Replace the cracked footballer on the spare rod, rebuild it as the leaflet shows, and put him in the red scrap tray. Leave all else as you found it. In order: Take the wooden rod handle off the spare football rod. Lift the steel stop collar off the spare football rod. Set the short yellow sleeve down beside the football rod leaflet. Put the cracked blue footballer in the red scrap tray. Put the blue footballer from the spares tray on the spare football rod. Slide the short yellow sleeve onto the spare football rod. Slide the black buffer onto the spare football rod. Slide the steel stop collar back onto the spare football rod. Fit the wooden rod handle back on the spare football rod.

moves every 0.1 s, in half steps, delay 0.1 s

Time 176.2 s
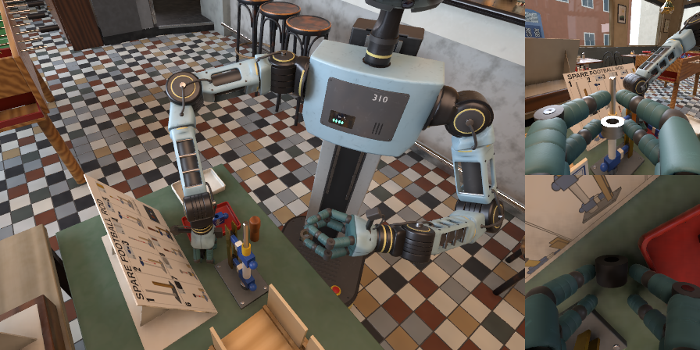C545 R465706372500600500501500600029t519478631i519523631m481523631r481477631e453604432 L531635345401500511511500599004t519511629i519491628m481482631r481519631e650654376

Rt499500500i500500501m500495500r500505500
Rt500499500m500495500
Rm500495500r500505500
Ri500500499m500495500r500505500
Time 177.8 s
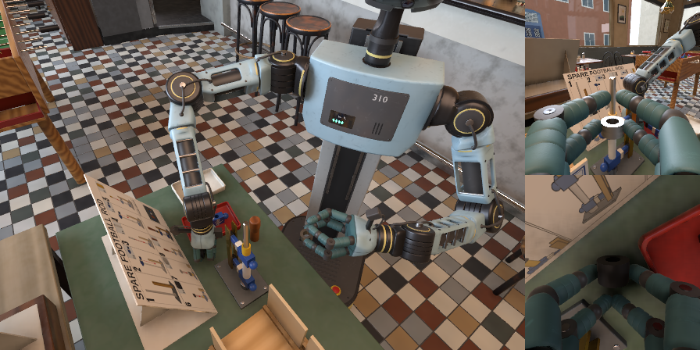C545 R465706372500600500501500600026t519480631i519523631m481506631r481493631e453604432 L531635345401500511511500599004t519511629i519491628m481482631r481519631e650654376

Rt500507497i500486495m500486493r500513493
hold
Rt500508498m500486493r500513494
hold
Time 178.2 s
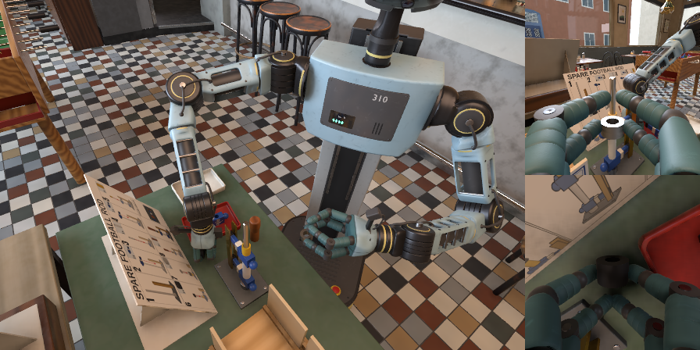C545 R465706372500600500501500600025t519480631i519521630m481505631r481494631e453604432 L531635345401500511511500599004t519511629i519491628m481482631r481519631e650654376

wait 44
R501480501
R501458501
R501428501
R501406501
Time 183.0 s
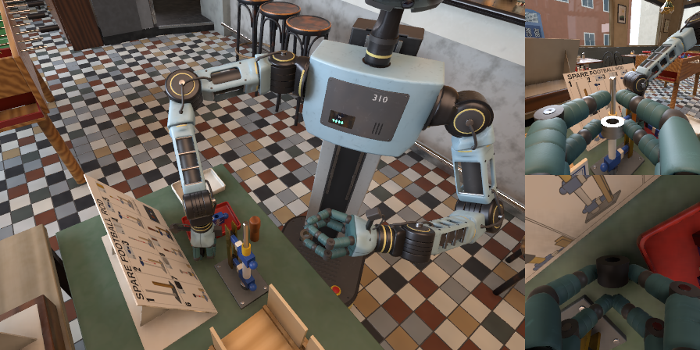C545 R465701372500600500501500600025t519480631i519521630m481505631r481494631e452602434 L531635344401500511511500599004t519511629i519491628m481482631r481519631e650654376

R498388504500504497500
R496378504500510494500e491458543 Le499500499
R490370507499518487500e491460553
R488366508500524482500e494464551
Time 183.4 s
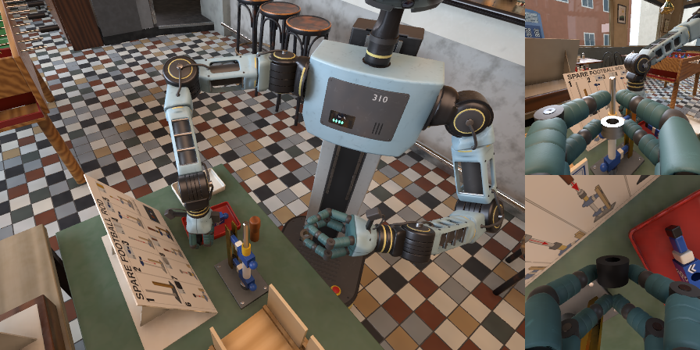C545 R464683373503600499505500600025t519480631i519521630m481505631r481494631e450596442 L531634345401500511511500599004t519511629i519491628m481482631r481519631e650654376

R487364506499528474500
R489364499497530470500
R495364491495530461500
R500364482491530454500
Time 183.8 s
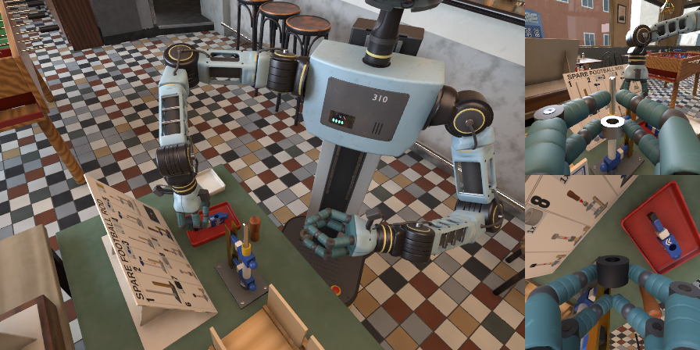C545 R462662373517599496521500598025t519480631i519521630m481505631r481494631e449592450 L531634345401500511511500599004t519511629i519491628m481482631r481519631e650654376

R506368468486530448500
R511370458482528441500
R518376451478528436500
R527382449474526432500
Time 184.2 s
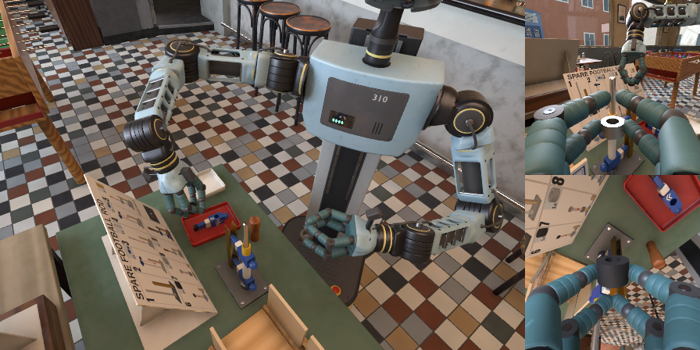C545 R464642367543589484536500593025t519480631i519521630m481505631r481494631e450591452 L531634345401500511511500599004t519511629i519491628m481482631r481519631e650654376

R540394448468526432500
R551406452464526430500
R565422458461528430500
R577438466460528428500
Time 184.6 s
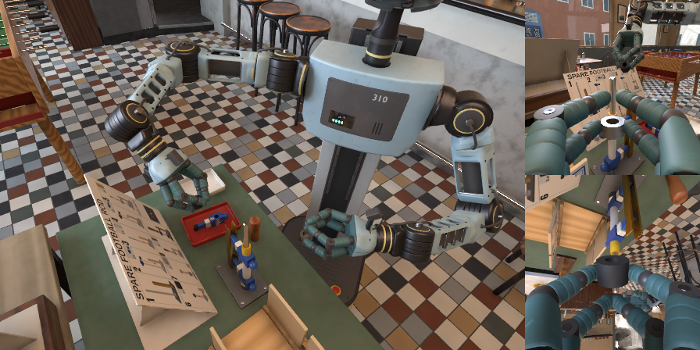C545 R472627359567564463548500588025t519480631i519521630m481505631r481494631e449593454 L531635345401500511511500599004t519511629i519491628m481482631r481519631e650654376

R589454471457526428500
R596466475456526432500
R593486475458526438500
R585502475460528447500
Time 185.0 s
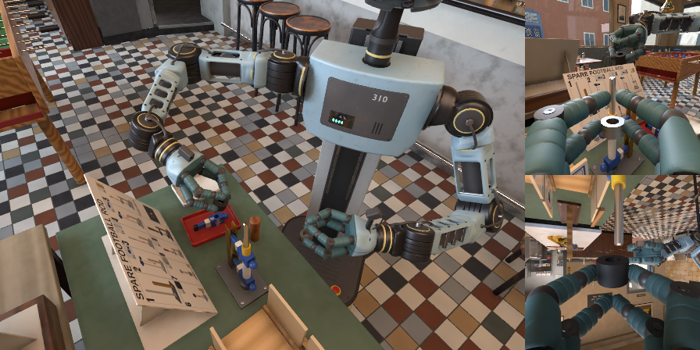C545 R486620354578527443559500581025t519480631i519521630m481505631r481494631e450597461 L531634345401500511511500599004t519511629i519491628m481482631r481519631e650654376

R565520474468528459500
R548530476477524472500
R528526483488518484500
hold
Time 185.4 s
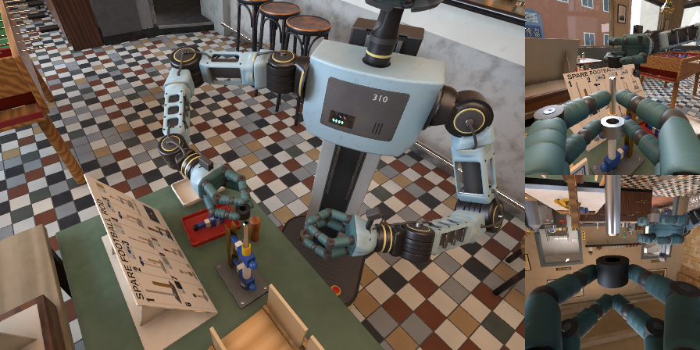C545 R495622350573503432568500573025t519480631i519521630m481505631r481494631e450601461 L531635345401500511511500599004t519511629i519491628m481482631r481519631e650654376

hold
hold
hold
hold
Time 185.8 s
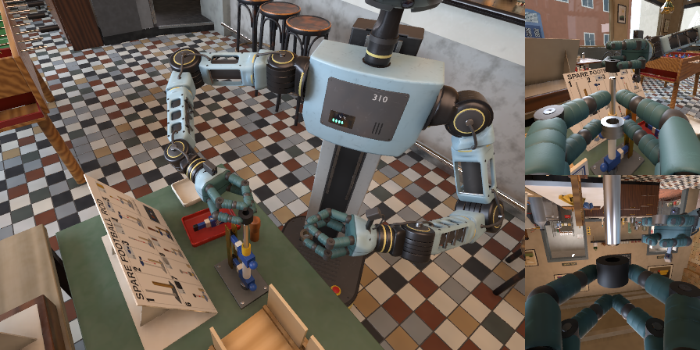C545 R495623349571502430570499571025t519480631i519521630m481505631r481494631e450601461 L531635345401500511511500599004t519511629i519491628m481482631r481519631e650654376

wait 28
R504508502e498496491
R504516502
R501524501
R501528501
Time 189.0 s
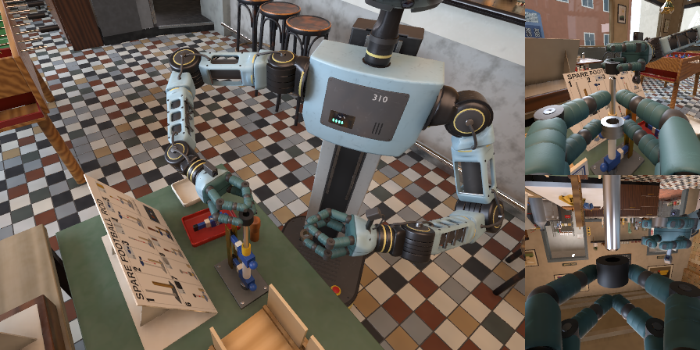C545 R495625349571502430570499571025t519480631i519521630m481505631r481494631e450601461 L531635345401500511511500599004t519511629i519491628m481482631r481519631e650654376

R501530501
R504530502501500501500
R506524500507500507500
R507518499515498516500
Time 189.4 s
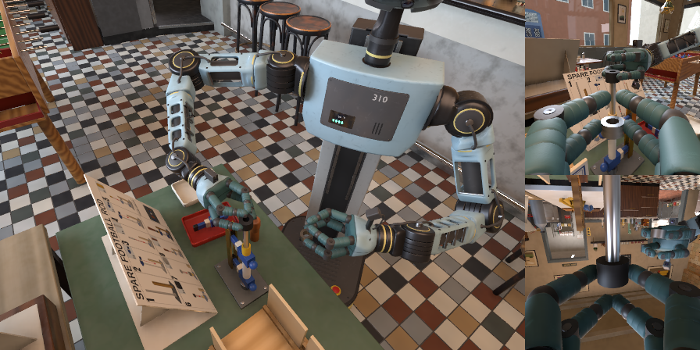C545 R495630349572503430570499572025t519480631i519521630m481505631r481494631e450602459 L531635345401500511511500599004t519511629i519491628m481482631r481519631e650654376

R507508496527496527500
R509502495535496536500
R512498492542496543500
R513498491543496548500
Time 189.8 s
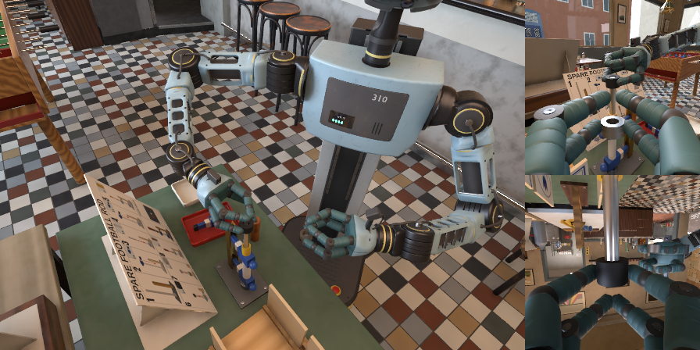C545 R496632349571525434568499573025t519480631i519520630m481505631r481494631e450598458 L531635345401500511511500599004t519511629i519491628m481482631r481519631e650654376

R512504489543494548500
R510514491541492549500e502442442
R510526491539488546500
R509536492535484542500
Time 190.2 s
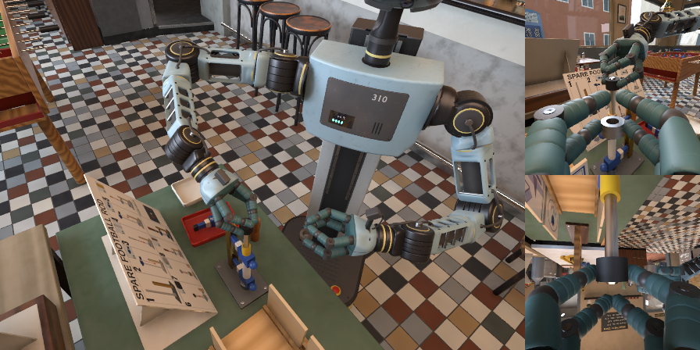C545 R498634347564555446565499576025t519480631i519520630m481505631r481494631e450590451 L531634345401500511511500599004t519511629i519491628m481482631r481519631e650654376

R509548495527486533500
R506556497517490522500
R506560500509494513500
R503558500
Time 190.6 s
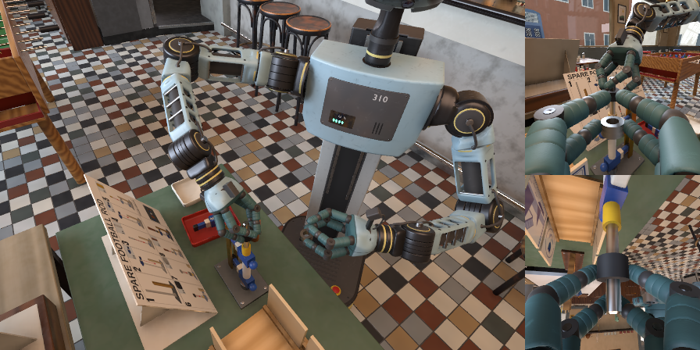C545 R498641347558569457560499580025t519480631i519521630m481505631r481494631e450587445 L531635345401500511511500599004t519511629i519491628m481482631r481519631e650654376

R501550501
R501540501
R501526501
hold
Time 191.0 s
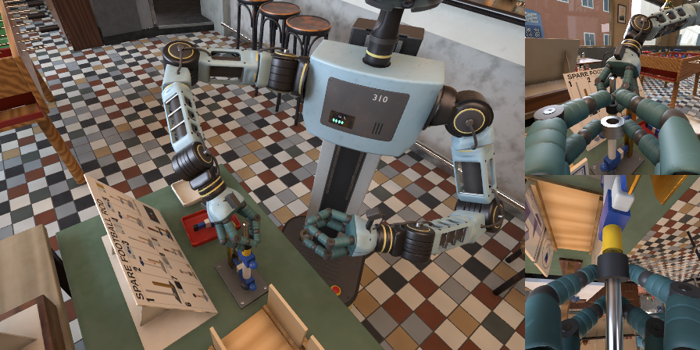C545 R498649347557571458560499580025t519480631i519521630m481505631r481494631e451589442 L531634345401500511511500599004t519511629i519491628m481482631r481519631e650654376

hold
hold
hold
hold
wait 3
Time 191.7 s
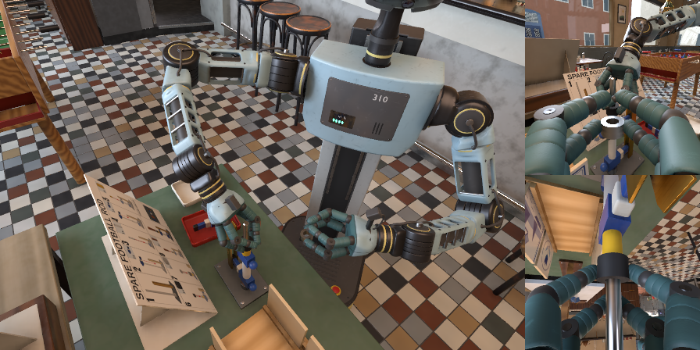C545 R498650347557571458560499580025t519480631i519521630m481505631r481494631e451589442 L531634345401500511511500599004t519511629i519491628m481482631r481519631e650654376

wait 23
R503502500t500506498i500491498m500489495r500510495
Rt500502500i500497500m500496499r500503499
Rt500499500i500501500m500501500r500499500
Rt500496500i500503500m500503500r500497500
Rt500495500i500505500m500505500r500495500
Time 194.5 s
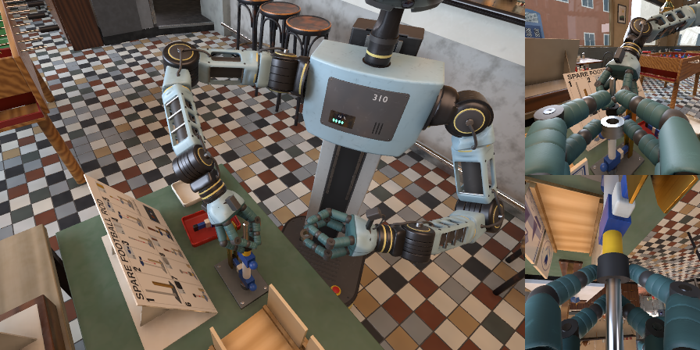C545 R498650347557571458560499580027t518479631i519523631m481507632r481492631e451589441 L531635345401500511511500599004t519511629i519491628m481482631r481519631e650654376

Rt500485500i500516500m500524500r500477500
Rt500490500i500512500
Rt500496500i500505500m500518499
Ri500498500
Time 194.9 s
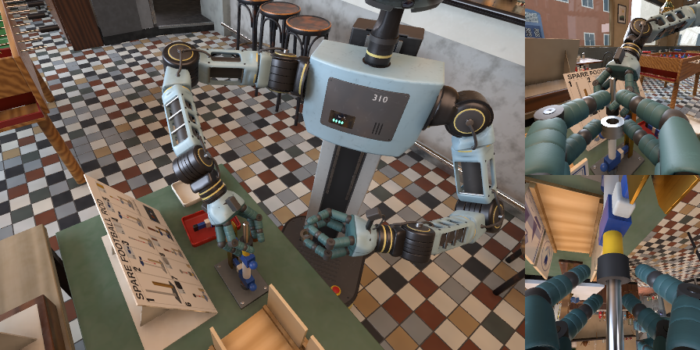C545 R498651347557571458560499580051t518467631i519534631m481526632r481474632e451589441 L531634345401500511511500599004t519511629i519491628m481482631r481519631e650654376

hold
hold
hold
hold
R492486510 L487492504500500503500
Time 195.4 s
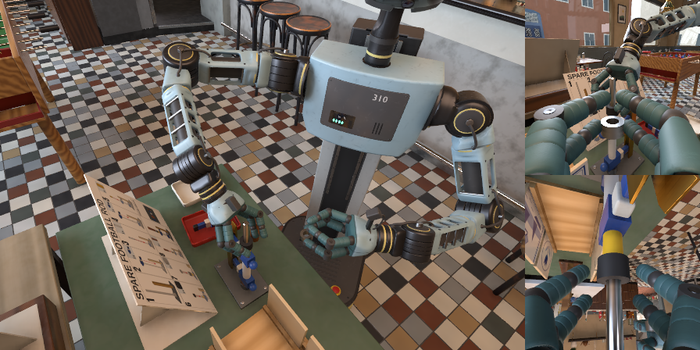C545 R498650347557571458560499580047t518469631i519532631m481531631r481469631e451589441 L531635345401500511511500599004t519511629i519491628m481482631r481519631e650654376

R482474516 L470482505501500507500
R467458527 L447470507502500511500
R458448535 L429460510501500516500
R451442541 L417452512502500517500
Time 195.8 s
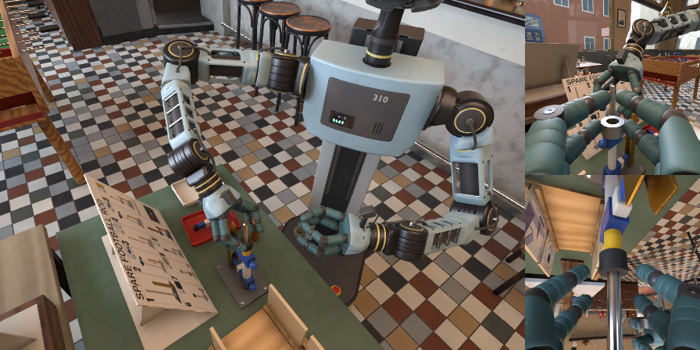C545 R494645350557571458560499580046t518469631i519532631m481531631r481469631e450589446 L525631345401495511511500599004t519511629i519491628m481482631r481519631e644656374

R445444544 L410452514502500520500
R442448546 L413458514502500517500
R441454548 L417470512502500514500
R447462542 L424484511501498510500
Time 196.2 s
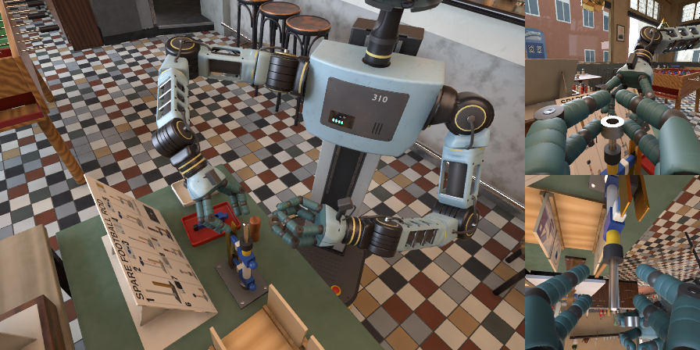C545 R486638355557571458560499580046t518469631i519532631m481531631r481469631e450590454 L512625347402487512512500599004t519511629i519491628m481482631r481519631e633657373

R457470536 L433496509
R473480524 L443504508
L454510506
L470508505
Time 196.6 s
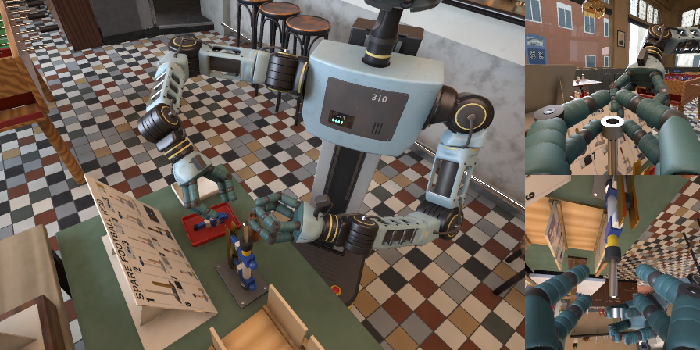C545 R479634361557571458560499580046t518469631i519532631m481531631r481469631e450591461 L501624348402483511511500599004t519511629i519491628m481482631r481519631e621657372

R501498501
L497500503500500500500
hold
hold
hold
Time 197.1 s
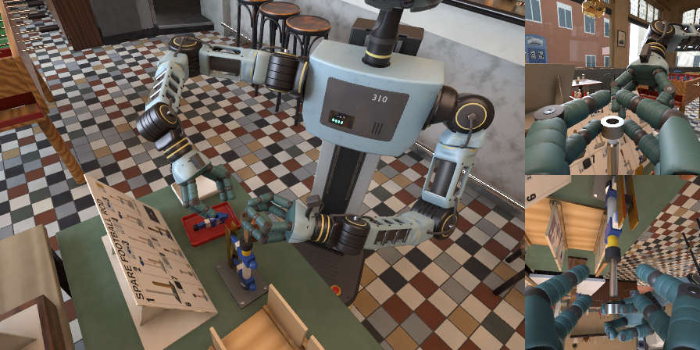C545 R479634361557571458560499580046t518469631i519532631m481531631r481469631e450591461 L499625348402483511511500599004t519511629i519491628m481482631r481519631e619657373

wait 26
R497512505509502513500 L503508503
R489528512521506527500e501478483 L503518503
R484552525539512546500e500472473 L503524503
R481570539551518559500 L504526502
R483584559557528564500 L504528502
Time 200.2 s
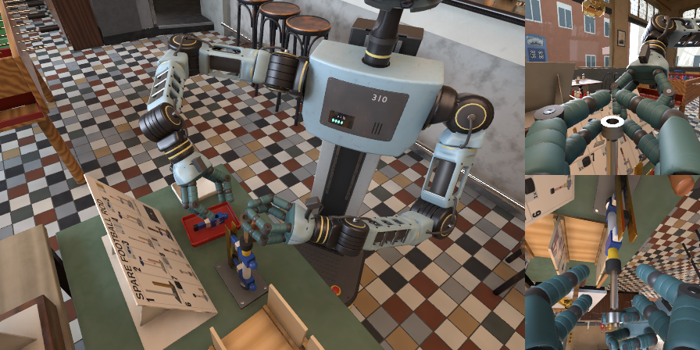C545 R477639363545583466563498578046t518469631i519532631m481531631r481469631e450588458 L499628348402483511511500599004t519511629i519491628m481482631r481519631e619658374

R489592574556538563500e499494474 L504530502
R508594590550546552500e498512483 L501526501499500493500
R532594595542550541500 L499520501498500483500
R563590588531548526500 L496510501496502466500e516468440
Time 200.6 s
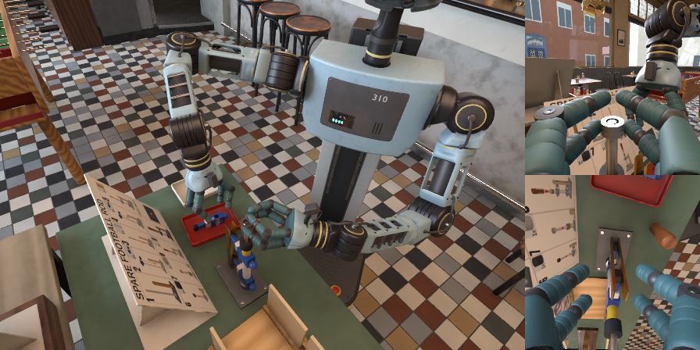C545 R475654375512599488577498564046t518469631i519532631m481531631r481469631e450589455 L499632349402485511511500599004t519511629i519491628m481482631r481518631e620658375

R590586573523546517500e496520463 L494502503494502449500e512452417
R610578557515540508500 L491498502492500437500
R618572542510534505500 L489496502493498429500
R606556531504526502500 L487498501493498426500
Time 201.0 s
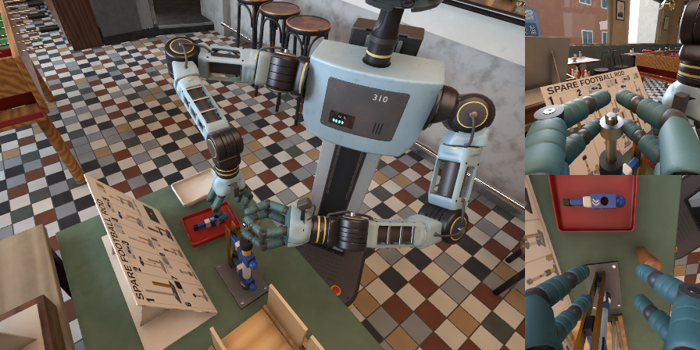C545 R488668386500600499590500543046t518469631i519532631m481531631r481469631e450591448 L497634349401511513513500599004t519511629i519491628m481481631r481517630e620651362

R585540520501518499500 L487502501491496424500
R555524513 L489514499491496433500
L492526500492498443500
R514504504499502499500 L494536500495498459500
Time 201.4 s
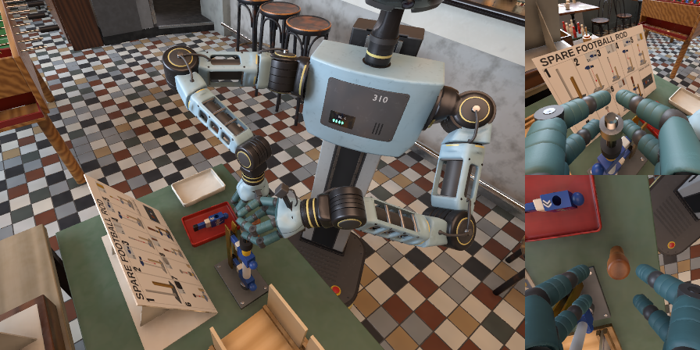C545 R500674389500600500594500534046t518469631i519532631m481531631r481469631e450592440 L495636349412547510512500599004t519511629i519491628m481481631r481518630e612640353

L497542500497500473500
L500544500
L503540500
R501498501 L503528500
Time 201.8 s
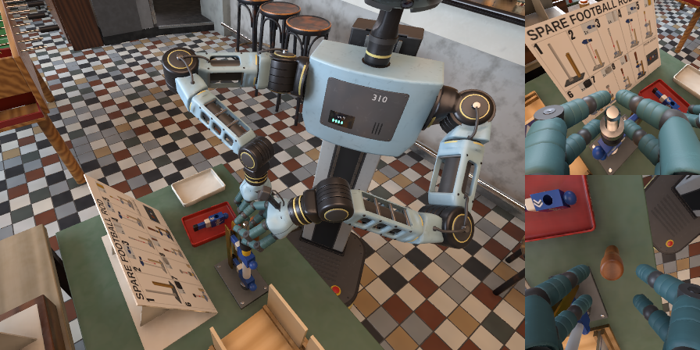C545 R501674389500600500594500534046t518469631i519532631m481531631r481469631e451592440 L494643349421560509511500599004t519511629i519491628m481482631r481518631e609638353

hold
hold
hold
hold
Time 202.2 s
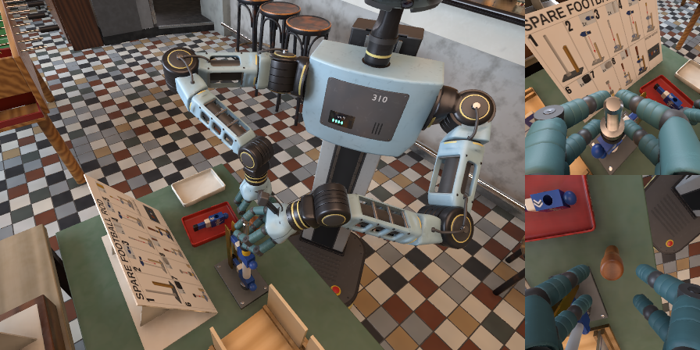C545 R501674389500600500594500534046t518469631i519532631m481531631r481469631e450592440 L494645349421560509511500599004t519511629i519491628m481482631r481518631e609639353

hold
hold
hold
hold
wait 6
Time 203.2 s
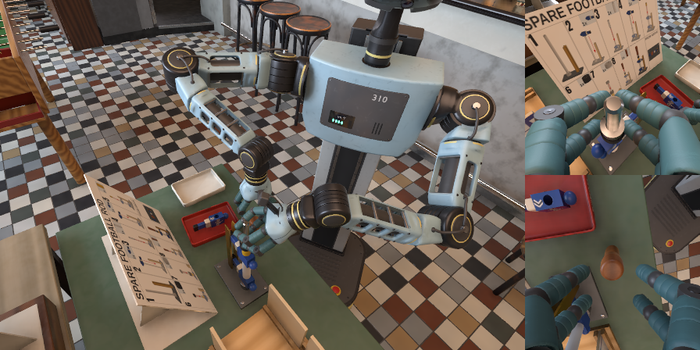C545 R501674389500600500594500534046t518469631i519532631m481531631r481469631e450592440 L494645349421560509511500599004t519511629i519491628m481482631r481518631e609639353

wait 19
R501518501t500501500i500498500m500499500r500502500 Li500499501
R501536501t500507499i500490499m500490499r500511498 Lt500506501i500493502m500503499r500497499
R500552503t500505500i500496500m500496500r500505500 Lt500514502i500485503m500494500r500506500
R503560503t500505500i500495500m500495500r500504500 Lt500518502i500481503m500489501r500511501
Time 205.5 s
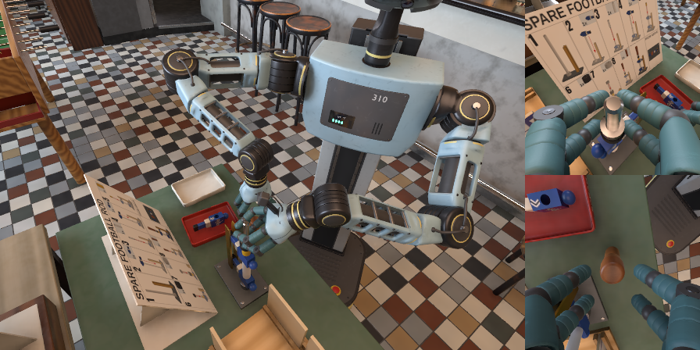C545 R501679389500600500594500534036t518474631i519526631m481526631r481475631e451594439 L495645349421560509511500599015t519516630i519485629m481481631r481520631e609639353

R503558503t500509498i500486497m500487497r500514497e502532485 Lm500488500r500512500e499500501
R503552503t500520493i500470488m500470488r500530488e504530486 Lm500492500r500508500
R501536501t500505499i500492498m500493498r500508498e503526492 L503500503i500496500
Rt500493503i500510503m500510503r500489503 Lm500499500r500501500
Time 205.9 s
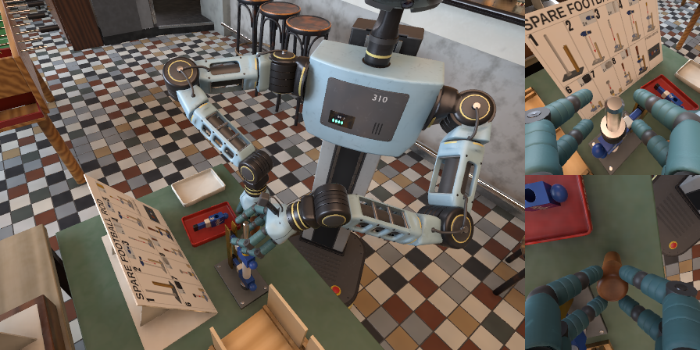C545 R501687390500600500594500534009t519486627i519511626m481510626r481490627e451598437 L495645349421560509511500599042t519529631i519471631m481470631r481530631e609639353

Rt500492504i500510505m500506505r500491504
Rt500502500i500497500m500497500r500504500
Rt500519493i500473489m500474489r500527489
Rt500529485i500459474m500461475r500541474
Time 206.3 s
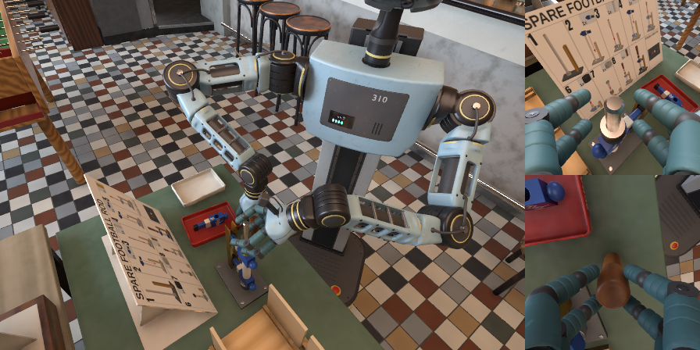C545 R501688390500600500594500534014t519484629i519514629m481511628r481488629e451599437 L494646349421560509511500599043t519529631i519470631m481470631r481530631e609639353

Rt500501500i500498500m500499500r500502500
Rt499511496i500480491m500486494r500516493
Rt498522489i500465477m500475483r500529480
Rt499527485i500460470m500469477r500534474
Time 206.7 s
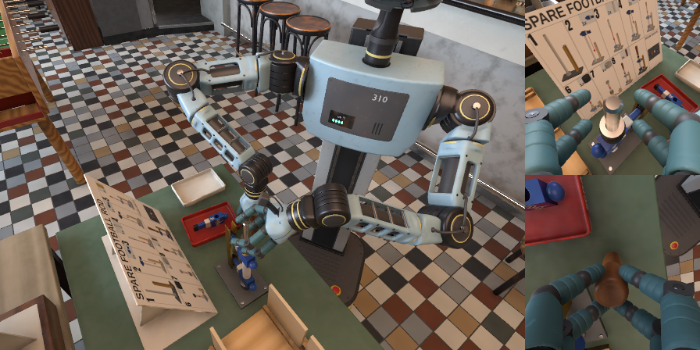C545 R501688390500600500594500534011t520486629i519513629m481506627r481491628e451599437 L495646349421560509511500599043t519529631i519470631m481470631r481530631e609639353

hold
Rt498524486i500463472m500471478r500532476
Rt497522487i500464474m500474481r500530478
Rt497521488i500464475m500475482r500529479
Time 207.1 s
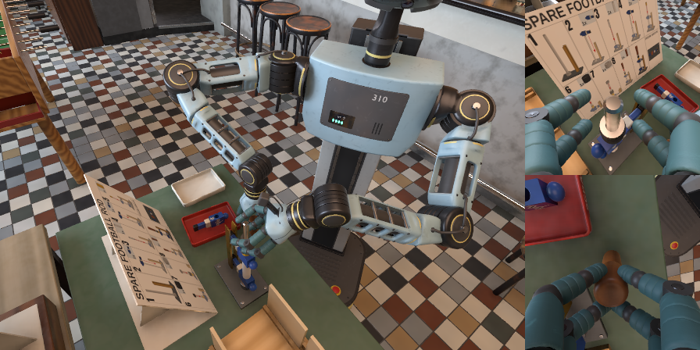C545 R501688390500600500594500534010t521487629i519513629m481504627r481493628e451599437 L495646349421560509511500599043t519529631i519470631m481470631r481530631e609639353

Ri500465476m500476483r500528480
Rm501477484r501527481
Rt497520489i501466477m501477484r501527481
R501494501i501466477m501478485 L506496500t500502500i500499500m500499500r500501500
R503478500 L521492500500500506500
R503458500 L540488497501500510500
R503426495 L564482494502500517500
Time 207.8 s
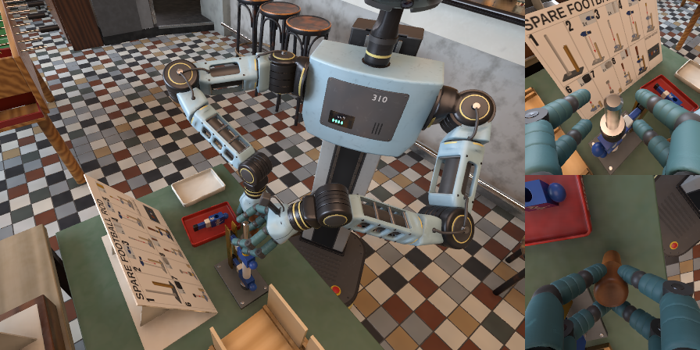C545 R501686389501600500594500534010t520487629i519513629m481505627r481493628e451598438 L496645349420559509511500599045t519531631i519470631m481469631r481531631e612640353

R502400487 L584478492502500523500e590532513
R500378476i501466476m501478485r501527482 L598478490504500529500
R498366467i501466476m501478485r501527482 L607480490504500534500
R497360460i501465476m501478485r501527481e506446495 L611480489505500539500
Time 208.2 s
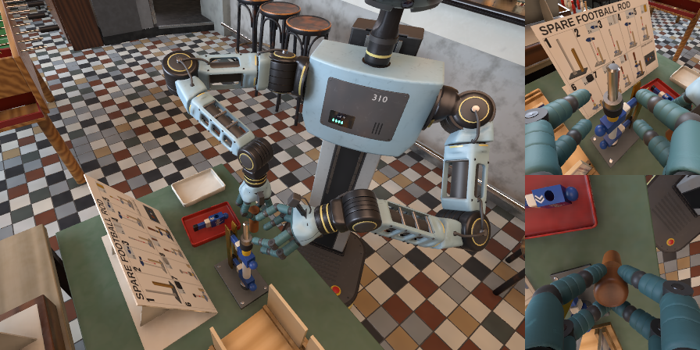C545 R500669386500600499594500534010t520487629i519513629m481505627r481493628e450593441 L510641347412547510511500599046t519531631i519469631m481469631r481531631e628645356

R497358457i501465476m501478486r501527482 L611482489505500541500
R498358456i501465475m501478485r501527481 L598484490504500537500
R498358456i501465475m501478485r501527481 L578488492503500530500
R498358456i501465476m502478486r501526482 L550492496502500520500
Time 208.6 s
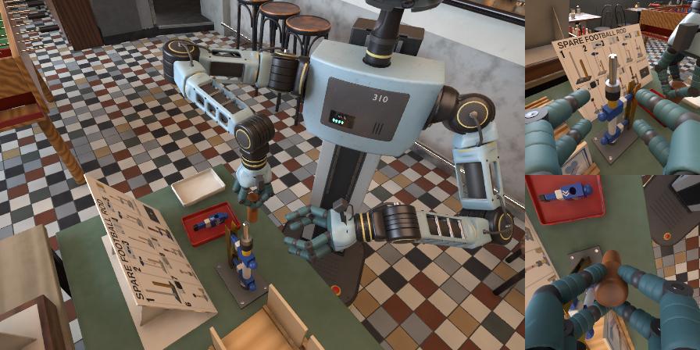C545 R500648380500600499594500534010t520487629i519513629m481505627r481493628e452585439 L525638345405529511511500599046t519531631i519469631m481469631r481531631e646647363

R495358456i501465476m502478486r502526482
R497358455i502465476m502478486r502526482e523442469
R497358455i502465476m502478486r502526482
R497362449i502465475m502479486r502526482
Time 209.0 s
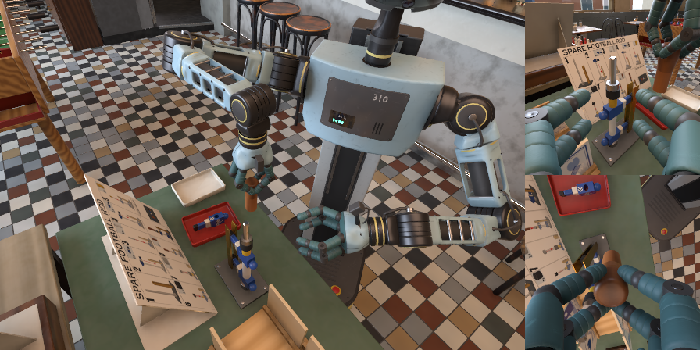C545 R499626372500600500594500534010t520487629i519513629m481505627r481493628e455577435 L528638345404524511511500599046t519531631i519469631m481469631r481531631e650647365

R496372442i502465475m502479486r502526482
R494394427i502465475m502479486r502526482
R493418415i502465475m502479486r502526482
R492452408i502465475m502479486r502526482
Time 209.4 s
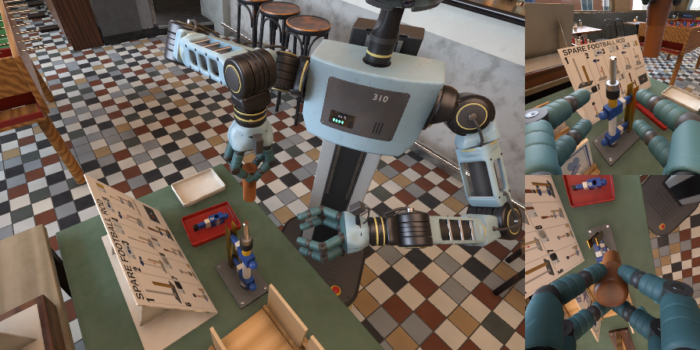C545 R497608362501600500594499534010t520487629i519513629m481505627r481493628e460570427 L528638345404524511511500599046t519531631i519469631m481469631r481531631e650647365

R492482410i502465475m502479486r502526482
R492510432i502465475m502479487r502526482
R495526456i502465475m502479487r502526482
R497526479i502465475m502479487r502526482
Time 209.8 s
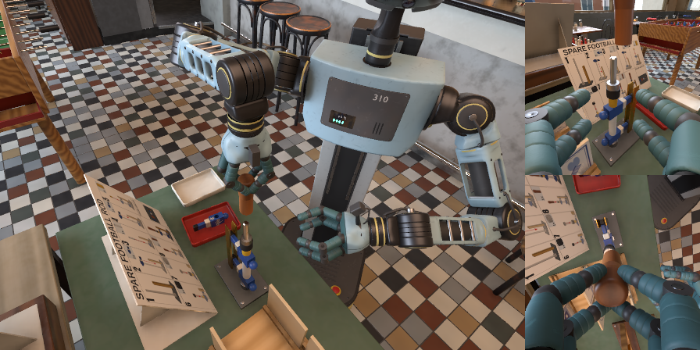C545 R496607350501600500594499534010t520487629i519513629m481505627r481493628e465569418 L528638345404524511511500599046t519531631i519469631m481469631r481531631e650647365

Ri502465475m503479487r502526482
Ri502465475m503479487r503526483
Ri502465475m503480487r503526483
Ri502465474m503480487r503526482
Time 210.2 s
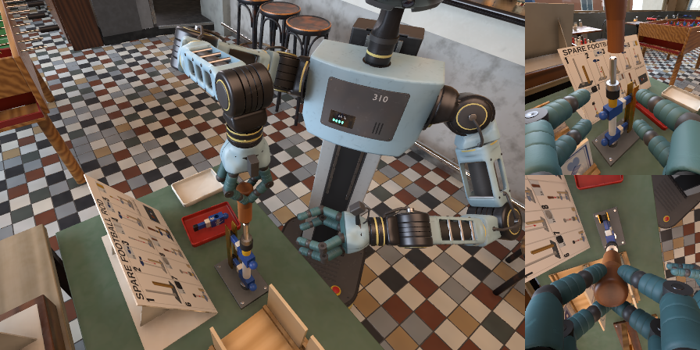C545 R496610349500600500594500534010t520487629i519513629m481505627r481493628e465570417 L528638345404524511511500599046t519531631i519469631m481469631r481531631e650647365

Ri502465474m503480487r503526482
Ri503465475m503480488r503526483
Ri503465474m503480487r503526482
Ri503465474m503480487r503526482
Ri503465474m503480487r503526482 L501498504
Ri503465474m503480487r503526482
Ri503465473m503480487r503526482
Ri503465473m503480487r503526482 L500500503
Ri503465473m503480487r503526482
Rt497521488i503464473m504480487r503526481
Ri503464473m504479487r503527481
R501504501t497522488i503464473m504479487r503527481
R504512502494500500500i503463471m504478486r503528480
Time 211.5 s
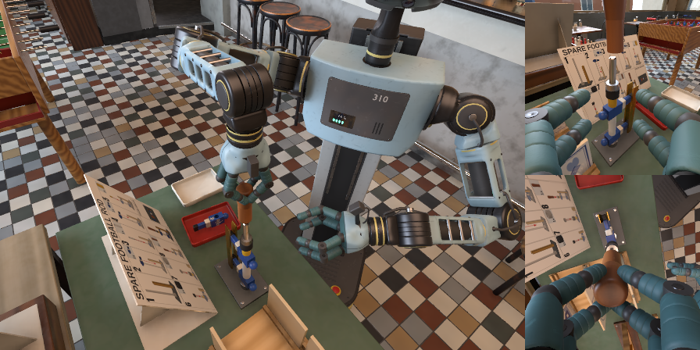C545 R496610349500600500594500534010t520487628i519513629m481505627r481493628e465570417 L528638345404524511511500599046t519531631i519469631m481469631r481531631e650647365

R504522502493500498500t497523487i503463470m504478485r503528479
R504526502i503463471m504478486r504528480
R501522501i503463471m504478486r504528480
Ri503463470m504478485r504528479
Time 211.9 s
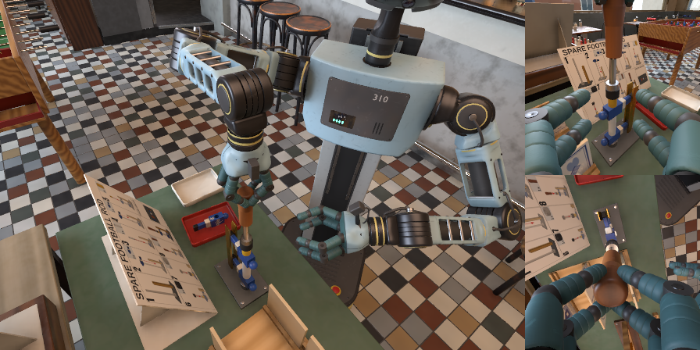C545 R496613348501600497594500534010t520487628i519513629m481505627r481493628e464571419 L528638345404524511511500599046t519531631i519469631m481469631r481531631e650647365

Ri503463470m504478485r504528479
Ri503463471m504478486r504528480
Ri503463470m504478486r504528479
Ri503462470m504478486r504528479
Ri503463470m504478486r504528479
R503506503t496524485i503461467m504476483r504530477
R503520503t496525485i503461466m504475483r504531476
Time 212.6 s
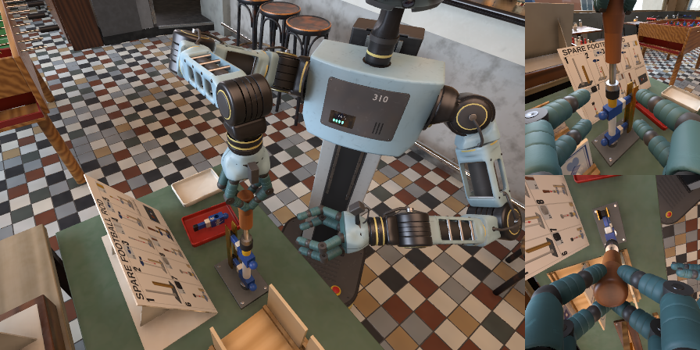C545 R496614348501600497594500534010t520487628i519513629m481505627r481493628e463572419 L528638345404524511511500599046t519531631i519469631m481469631r481531631e650647365

R503536503i503461466m504475483r504531476e497508500
R500550503i503461466m504475483r504531476
R500552503i503461466m504475483r504531476
R500546503i503461466m504475483r504531476
